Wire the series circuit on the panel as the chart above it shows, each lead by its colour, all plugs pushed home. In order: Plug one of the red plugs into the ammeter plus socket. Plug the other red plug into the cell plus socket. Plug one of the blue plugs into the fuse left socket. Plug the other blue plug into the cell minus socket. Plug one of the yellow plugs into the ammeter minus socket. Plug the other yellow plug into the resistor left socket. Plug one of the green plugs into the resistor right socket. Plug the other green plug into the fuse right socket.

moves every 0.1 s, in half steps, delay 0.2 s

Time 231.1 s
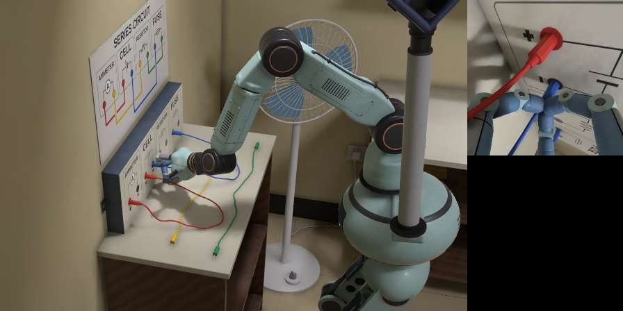C533 R453763641432545558495419558000t500491633i505503631m492506633e533657610

R519492493499498501500
R527482488497494500500t500497500m496502501
R533476480494484500500
R536478471490476498500
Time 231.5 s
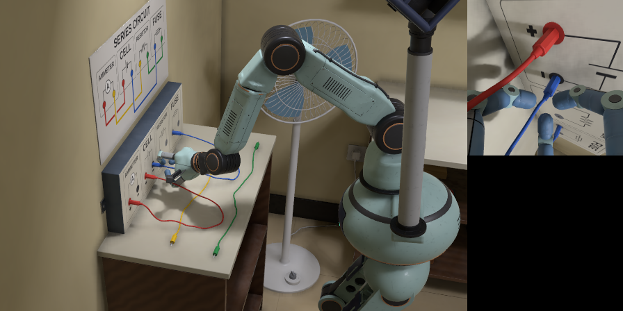C533 R456762640431545556495419559023t500480633i516509632m484510632e534655610

R532480467487468498500
R528484462484460498500
R524486458483454494500
R521488455480450491500
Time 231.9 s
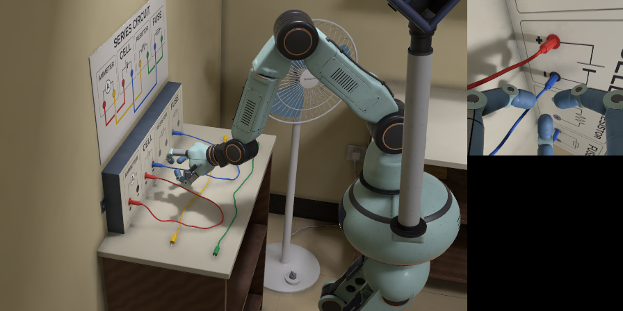C533 R463757633421549537482424562024t500480632i517510632m483510633e542646612

R518490452482448490500
R514492451485446487500
R510494449485444484500
R507496452486444483500
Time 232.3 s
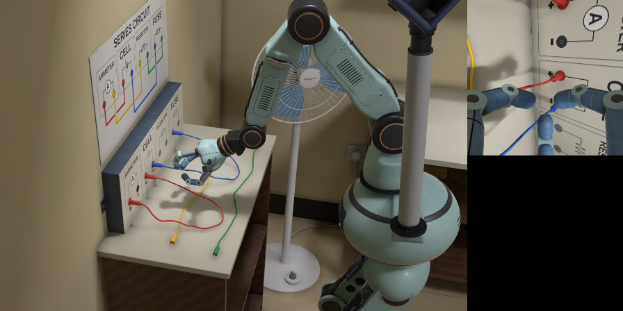C533 R467755621418557500454434559024t500480632i517510632m483510633e549639619

R507498452488444481500
R505498451492446480500
R503502448495446480500
R503508445498446480500
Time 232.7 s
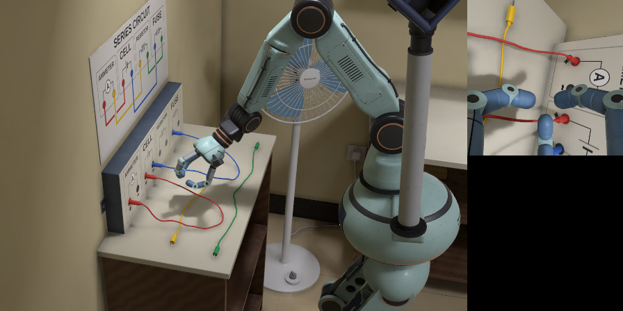C533 R470754609434566464425446539024t500480632i517510632m483510633e552637624

R503514445500446480500
R501518443503450480500
R501528443505454482500
R500536445506460486500
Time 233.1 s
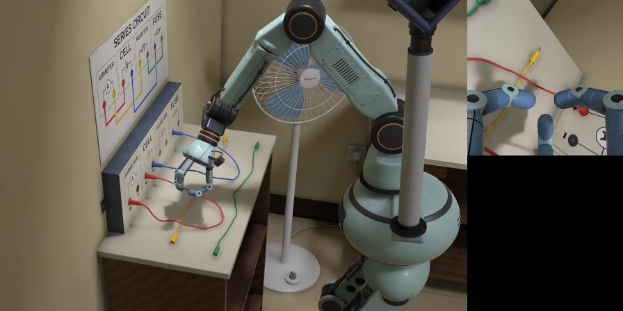C533 R471756597463573443409458506024t500480632i517510632m483510633e548641625

R498544446504468490500
R497548453503476494500
R497546465502486496500
R496538476501494499500
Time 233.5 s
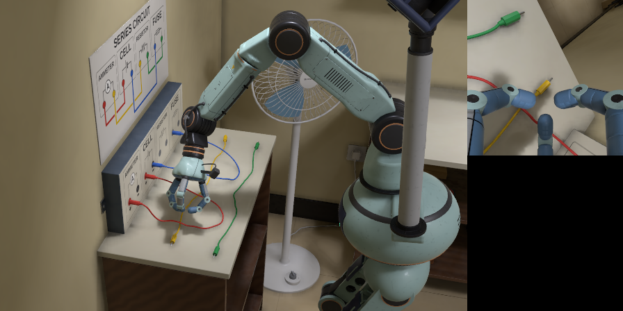C533 R472766583488579439408468477024t500480632i517510632m483510633e537652619

R499522490
R500508497
hold
hold
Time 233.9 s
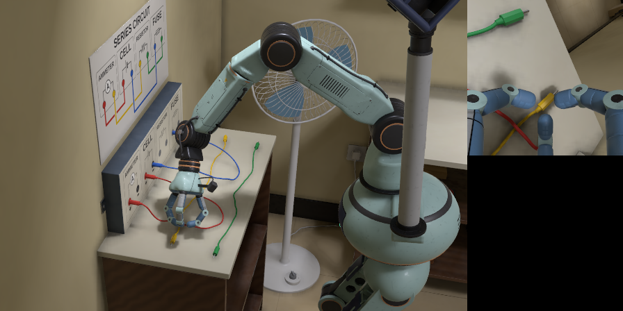C533 R472772580491579439408469474024t500480632i517510632m483510633e534656618

R487510498
R476522498
R477530499
R482530501
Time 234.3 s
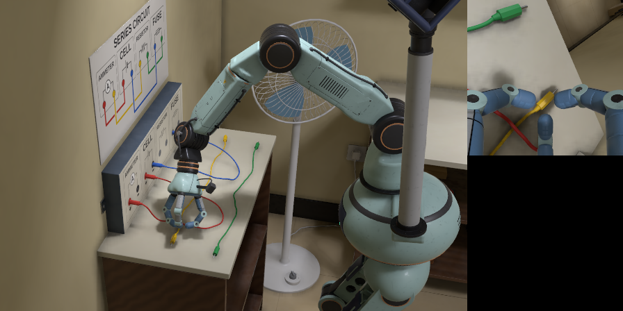C533 R470773580490579439408469474024t500480632i517510632m483510633e533657618

R489526500
R496522498500502500500
R500512500
hold
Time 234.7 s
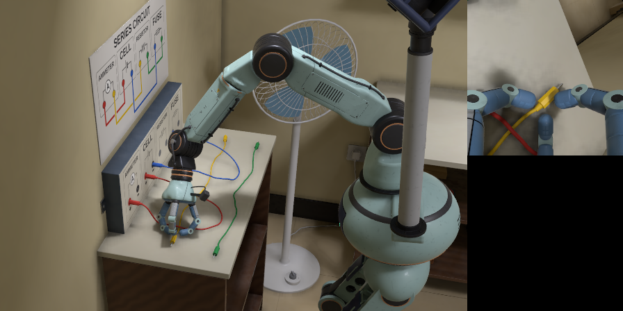C533 R466779580490579439408469474024t500480632i517510632m483510633e529664617

R500506500t500500501m499499500
Rm499498500
Rt500505501i496498500m503496500
hold
Rt500505500i496498500m504497500
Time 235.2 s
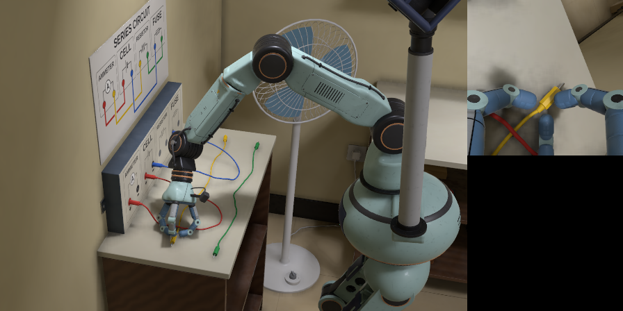C533 R466780580490579440408470475023t500481632i517510632m483511633e529664617

Rt500504500i496498500m504497500
Rt500504500i496498500m504497500
Rt500504500i496498500m504496500
Rt500504500i496497500m504496500
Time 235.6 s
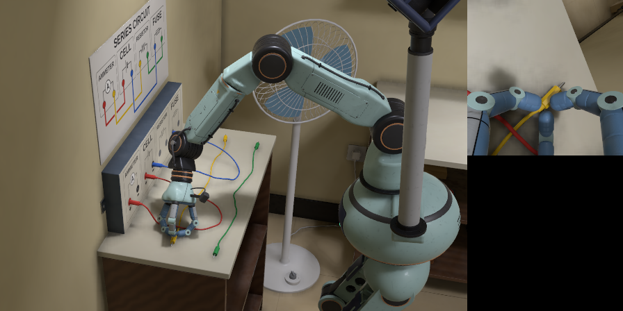C533 R466780580490579440408469475010t500488633i512507633m489508633e529665617

Rt500501499i499499499m501498499
Rt500503498i495497497m504496497
Rt500505497i494497496m506495495
R501500499
R501492499
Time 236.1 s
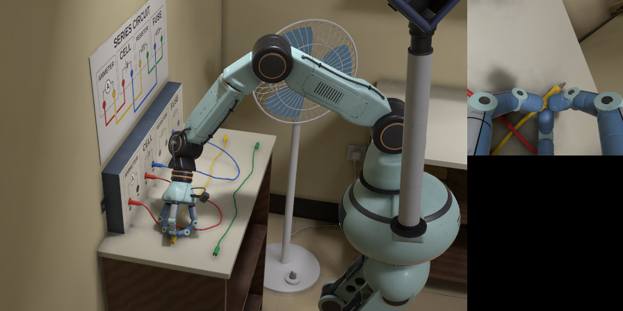C533 R466780580490579440408469475007t500489633i510506632m490507633e529665618

R501482499
R500474500i497498499
R500472500i499499500m504496497
R500472500m505496496
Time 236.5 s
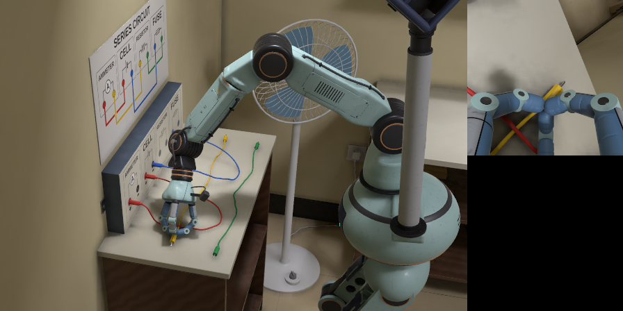C533 R466778580490579439408469475002t500491633i506504630m491506633e529663617

R499472499t500504497i498499499
R500484500
R500496500
hold
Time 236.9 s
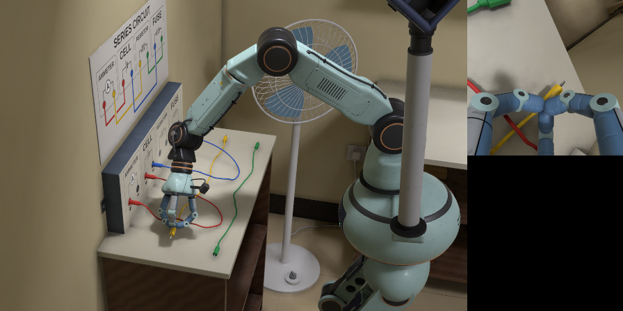C533 R466772580490579440408469475002t500490633i506503630m491506633e532659617

hold
R503476509499506501500t500505496i497498498m507495495
R502456517498516504500t500507495i494496496m510493492
R504456521498528507500t500508495
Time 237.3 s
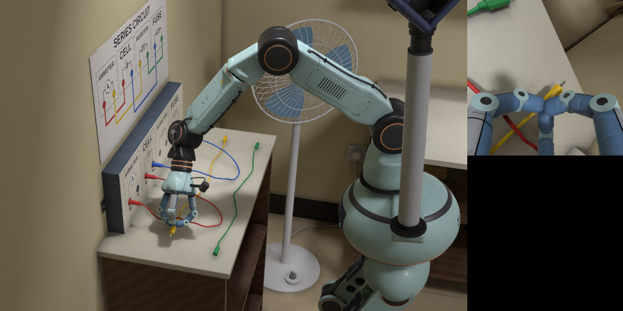C533 R466771580490579439408469475002t500491633i506503630m491506633e532659617

R505468523498536510500i494496496m510493492
R505476523500542511500
R504484524501546513500
R504490524504550513500
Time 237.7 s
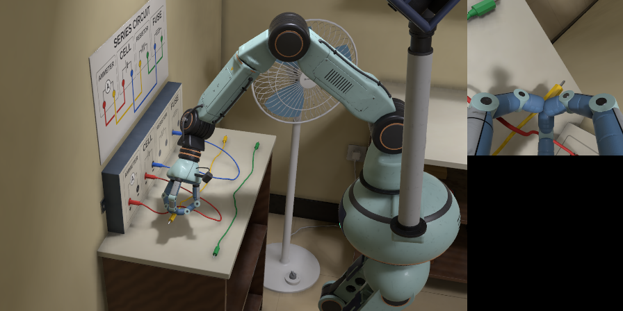C533 R467763584474577442407464494001t500491633i505503630m492506633e539649619

R505494523507550513500
R505496520508546512500t500509493i492495494m512491490
R504498518507542510500t500510493i491494493m513491489
R502500517508542509500t500511491i489494491m515490487
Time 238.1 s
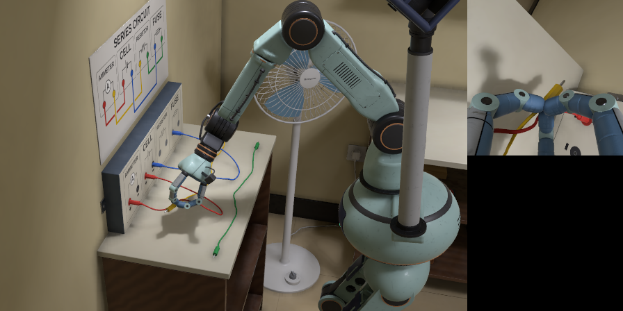C533 R467760590448574458415455526001t500491633i505503630m492506633e547641617

R500502517510542507500
R498502516510542507500
R497500517511544509500
R494500520513546507500
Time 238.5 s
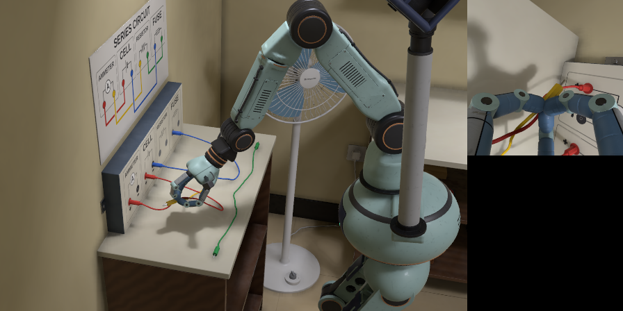C533 R467760594433572481429448548001t500491633i505503630m492506633e549638612

R490504521515548505500
R484504521517546503500
R481504521516544502500
R477506519513540502500
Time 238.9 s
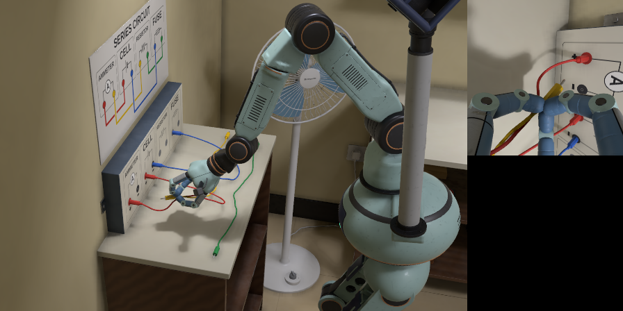C533 R466760599429569510451440563001t500491633i505503630m492506633e548640604

R468506519511536500500
R460508519508530500500
R460508516506522500500
R462508512506514500500t500508494i493496495m511492491
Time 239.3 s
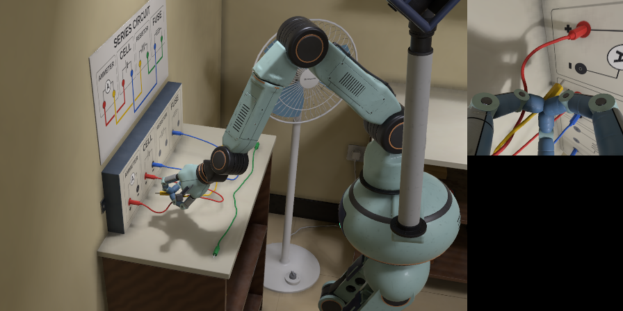C533 R461761604436567537471434569000t500491633i505503630m492506633e544646598

R472506508
R484502504
hold
hold
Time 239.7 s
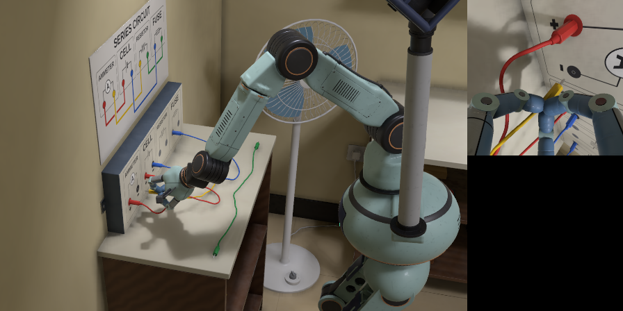C533 R453763607441566547478431569001t500491633i505503630m492506633e538652596

hold
R497500500503502500500
R492498500506504503500
R490498498506506503500
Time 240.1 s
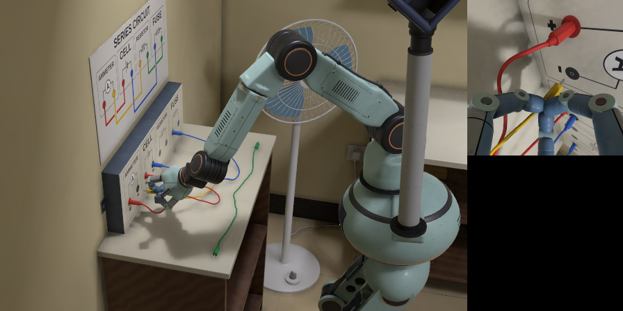C533 R452763608441566547479431569001t500491633i505503630m492506633e538653596

R490498501507506502500
R489500503
R489500503501500501500
R491502505
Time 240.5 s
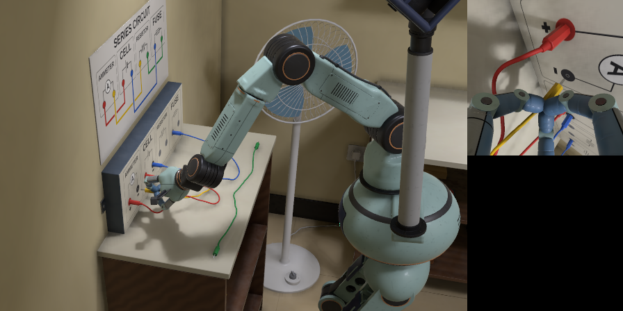C533 R451763608442562552482428567001t500491633i505503630m492506633e537655594

R493502507
R493502504
R494500500
R494500500
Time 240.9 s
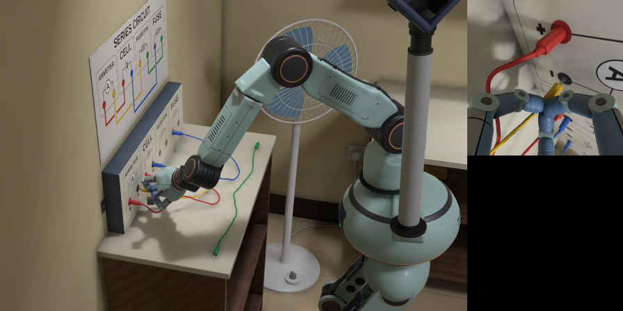C533 R448763609441562552483427567001t500491633i505503630m492506633e536656595

R493500501
R493500501t500510494i492495494m512492490
Rt500511493i491494493m513491489
Rt500512491i489494491m515490487
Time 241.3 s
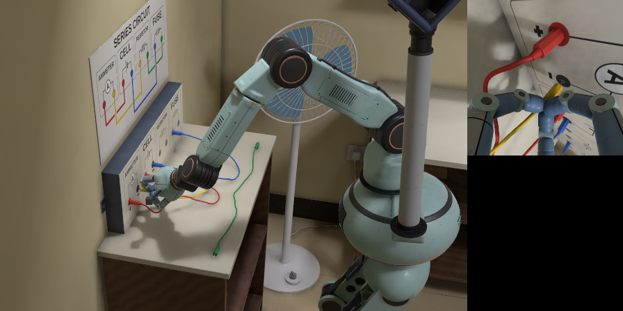C533 R447763609441562552483427567001t500491633i505503630m492506633e535657595

hold
Rt500513490i488493489m516489485
R493500501t500514490i487492489m517489484
R489500503t500514489i486492488m518488483
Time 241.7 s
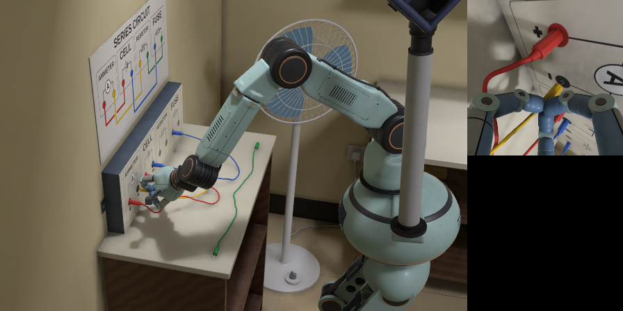C533 R447763609441562552483427567000t500491633i505503630m492506633e535657595

R487502504
R484500504
R483500502
R482500504
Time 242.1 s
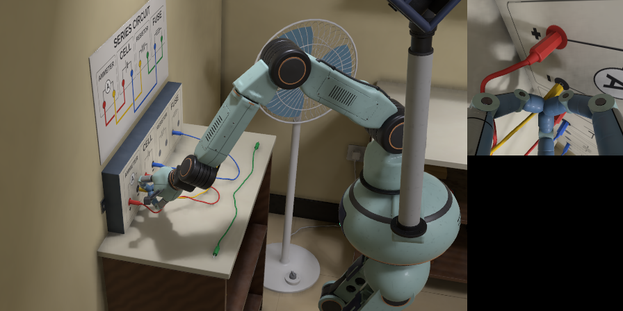C533 R446763609441562552483427567000t500491633i505503630m492506633e535658595

R480502505
R484502504
hold
R487500504
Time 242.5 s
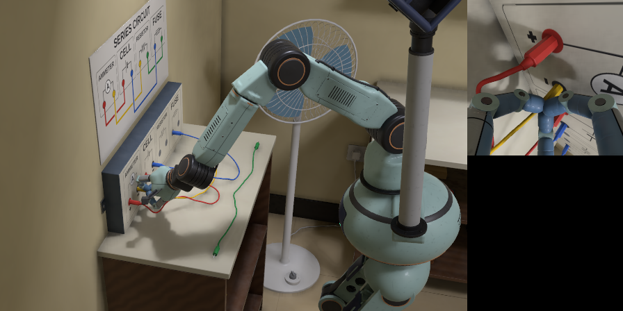C533 R445763609441562552483427567000t500491633i504503630m492506633e534658595

R491500503
R496500501
R496500501
R496500501
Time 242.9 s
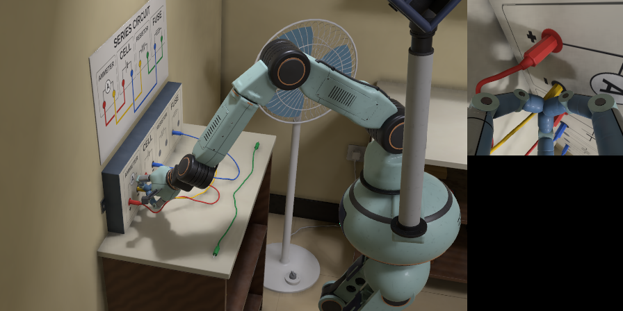C533 R445763609441562552483427567000t500491633i505503630m492506633e534658595

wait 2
R500500500
R503500500
R506500500t500508492i492495492m512492488
R507500499t500498497i503502499m500499495
R509500497t500490500i511506502m492503499
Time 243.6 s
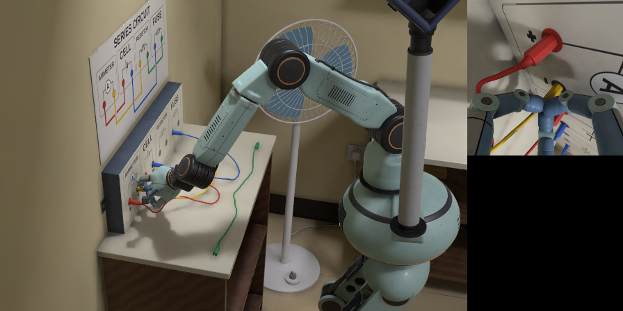C533 R445763609441562552483427567000t500491633i505503630m492506634e535658595

R511498497t500489501i512507503m490504500
R520490500500502500500t500491501
R530484505497504500500t500497500
R538480519496510501500
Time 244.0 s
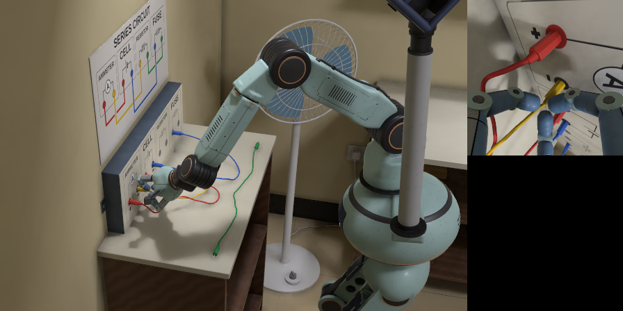C533 R447763609441562552483427567015t500483632i513507631m487508632e535657595

R544478535494516503500
R548480553491524503500
R549482569487530504500
R549486586486536505500
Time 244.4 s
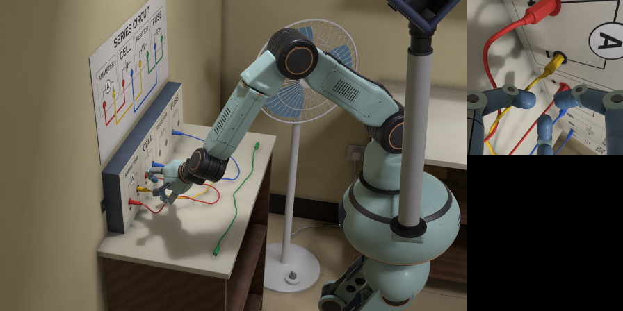C533 R456758615445563555490430571024t500480632i517510633m482510632e541649599

R550488599486542505500
R548490606486544508500
R546492609484544510500
R546494611484546510500
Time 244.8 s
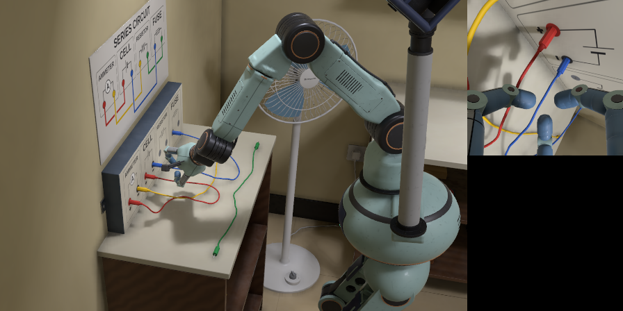C533 R466756632457567560511437577024t500480632i517510633m482510632e544644605

R543494611487546510500
R541498613488546511500
R538502613488546511500
R538506613488546511500
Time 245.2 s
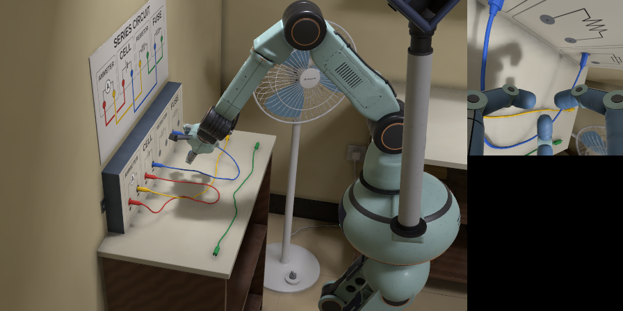C533 R477754657473572564542449575024t500480632i517510633m482510632e547641617

R540512611491544511500
R536520607493540510500
R533524598493534510500
R529530588496530510500
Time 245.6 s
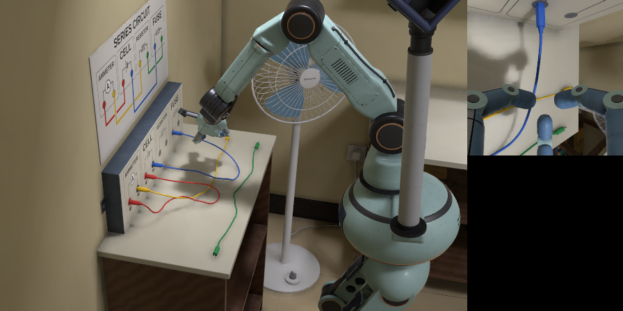C533 R487756685490576564572461557024t500480632i517510633m482510632e547643632

R525534576497524508500
R520538564498516504500
R516540551498512504500
R510540537
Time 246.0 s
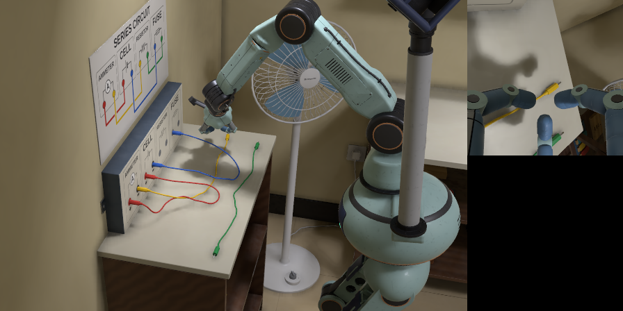C533 R493763702498578562584468543024t500480632i517510633m482510632e545648640

R508534526500502500500
R504520513500502500500
hold
hold
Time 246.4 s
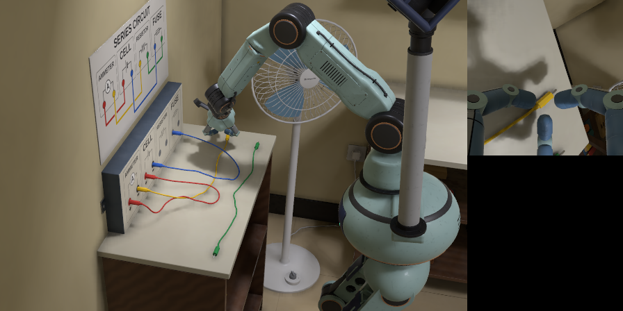C533 R496772711501579561587469538024t500480632i517510633m482510632e542654647

R511512500500504500500
R520524500500510500500
R520530500500510500500
R517530500500508500500
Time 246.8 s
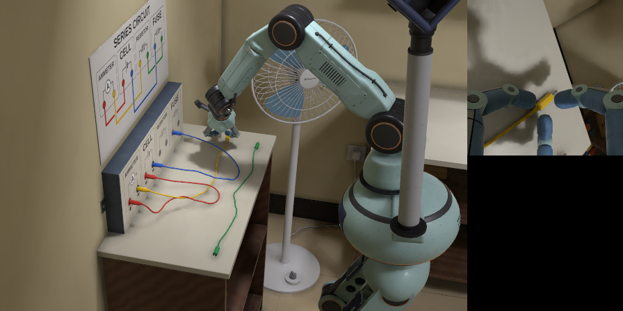C533 R497773711502579561588470537024t500480632i517510633m482510632e542655647

R511526500
R503520500
R500512500
hold
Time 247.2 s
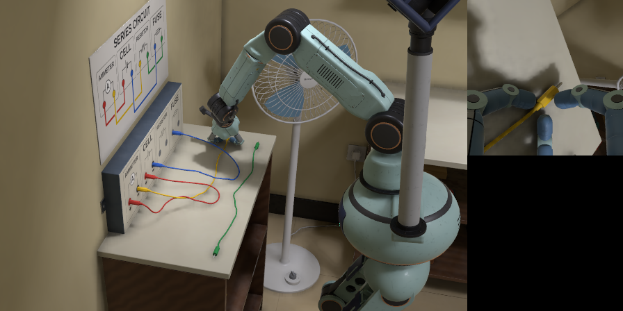C533 R500779711505579561590470532024t500480632i517510633m482510632e540659649

Rt500499501m500499501
R501506501501500499500
hold
Rt500499501
R500508500t500504501i496497500m504497500
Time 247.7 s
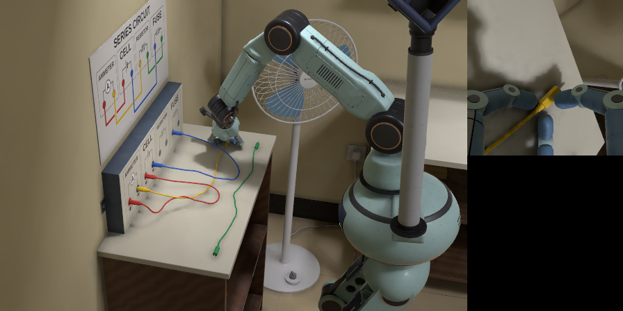C533 R500780711505579561590470531023t500481632i517510633m483510633e540659649

hold
Rt500505500i496498500m504497500
Rt500504500i495498500m504497500
Rt500504500i495498500m504497500
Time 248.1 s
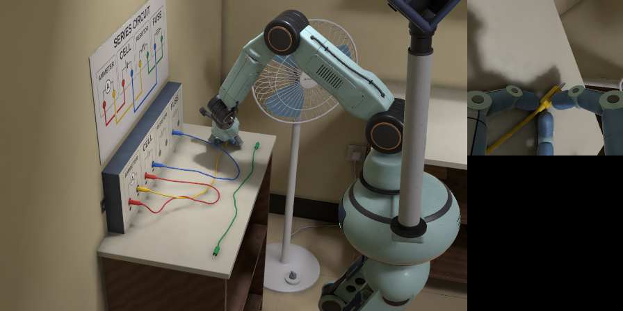C533 R500780711505579561590470531015t500485632i514508633m487508633e540659649

Rt500504500i496497500m504497500
R501504501t500504500i500499500m504497500
Rt500499500i499500499m501499499
Rt500501498i496498497m503498497
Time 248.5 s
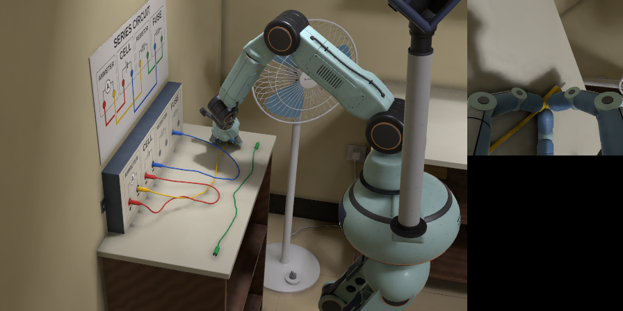C533 R500780711505579561590470531008t500489633i511506633m490506633e540659649

Rt500502498i494497496m504497496
hold
R499492501i496498498
R500482500t500503498i497499499
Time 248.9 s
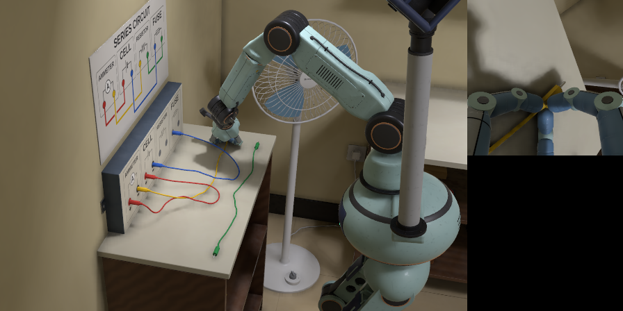C533 R500780711505579561590469531006t500489632i510505631m491506632e540659649

R500474500i498499500m504497497
R500472500t500503498i497498499m505497497
R500472500
R500474500
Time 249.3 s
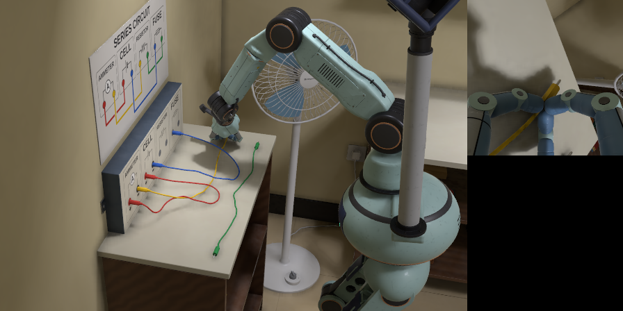C533 R500776711505579562590469531003t500489632i507504630m492506632e541657648

R500484500t500503499i499500500
Rm504496497
Rt500504498i498499499
hold
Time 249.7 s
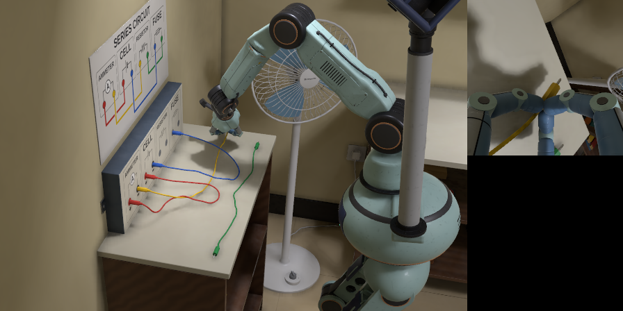C533 R500772711505579561590469531002t500490632i506503630m492506632e543654647

Rm505496496
R504500499500502500500t500504497i497499498m506495495
R524494493500506500500t500506497i495497497m508494494
R546488484500512500500t500506496m508494493
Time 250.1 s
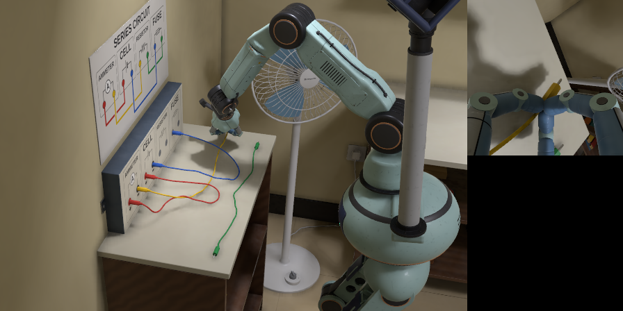C533 R500772711506579561590469531002t500490632i506503630m492506632e543654647

R564482475500520500500i495497496m509494493
R577480468500524500500t500507496i494497496m510493493
R589478457499528499500
R597478446499532499500t500508495i493496495m511492491
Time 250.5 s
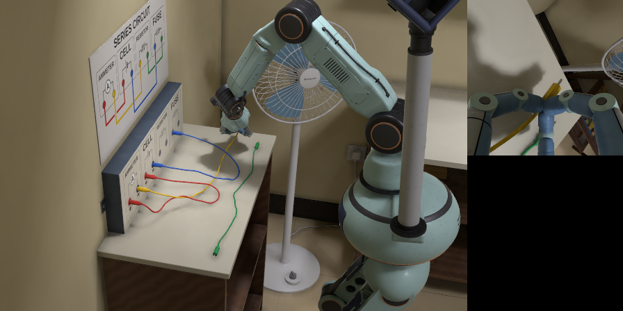C533 R512769707512579561593470521001t500490632i506503630m492506633e546649645

R602478436500534497500t500510493i491495493m512491489
R599478427500536497500i490495493m513491489
R594482416499536499500
R581484406499534499500
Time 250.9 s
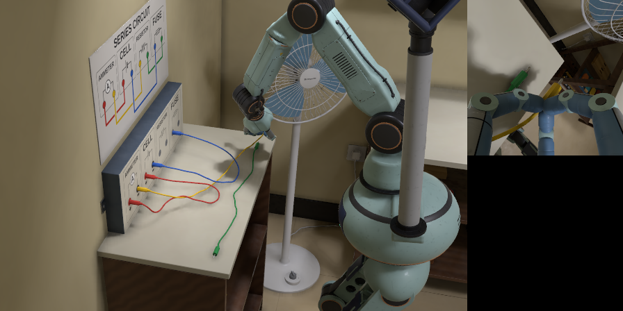C533 R533764694526579556595470499001t500490633i505503630m492506633e554640640

R542480396500520497500
R495478394502504496500
R443480414503484497500
R401484443503468497500
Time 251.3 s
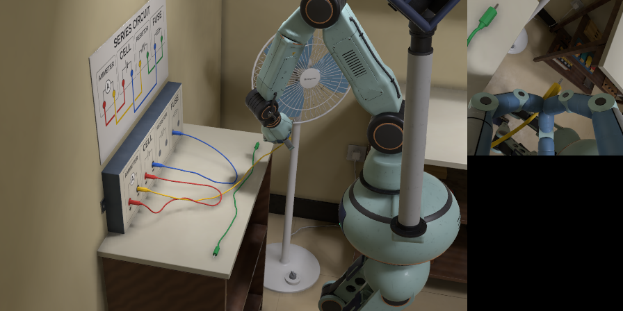C533 R547760673535579551594470482001t500490633i505503630m492506633e560633631

R381486462503456497500
R378490473503450500500
R387494478503446503500
R399496481506442506500
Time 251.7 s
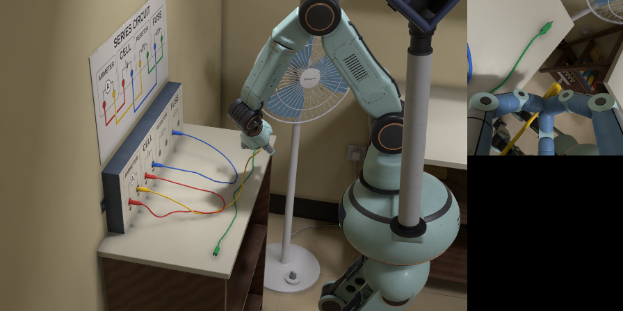C533 R525756661522576561595468506001t500490633i505503630m492506633e556633621

R414498485507440510500
R427502487505440511500
R439506489504442513500
R448506492501442516500
